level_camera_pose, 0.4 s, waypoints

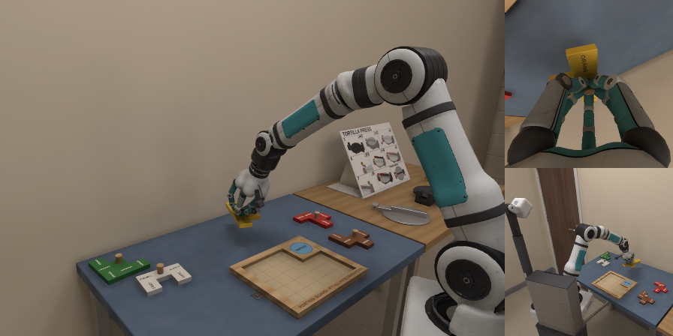R -21 447 1039, -32 90 31, -67 -44 59, 13, tips 0 -13 146, 12 -4 146, 9 12 146, -9 12 146, -12 -4 146. Base. Camera 561, 1 29 96, 100 -3 0
R495612510468590531433456559013t500500500i500500500m500500500r500500500l500500500 B500500500

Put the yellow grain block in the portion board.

R500612496485589544463454581000t500516491i478507485m485481485r514481485l522508484
